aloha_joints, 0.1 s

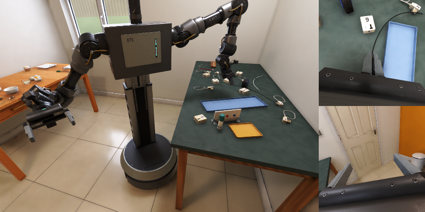R joints -18 36 42 129 -46 -3 -123, 462 -432 258, 93 35 -7, 36 -93 3, 110. L joints -17 117 -55 132 -15 -47 1, 207 648 105, 17 50 -85, 95 -33 0, 4. Torso joints 757. Base. Camera 953 -231 588, -78 30 -55, 38 92 -3
[-0.294, 2.045, -0.962, 2.308, -0.269, -0.820, 0.014, 0.03, -0.321, 0.630, 0.731, 2.248, -0.803, -0.055, -2.138, 1.00, 0.757, 0.000, 0.000, 0.000]

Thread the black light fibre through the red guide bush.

[-0.391, 2.047, -0.770, 2.284, -0.408, -0.792, 0.122, 0.05, -0.319, 0.627, 0.727, 2.246, -0.802, -0.057, -2.144, 1.00, 0.758, -0.014, 0.000, 0.016]
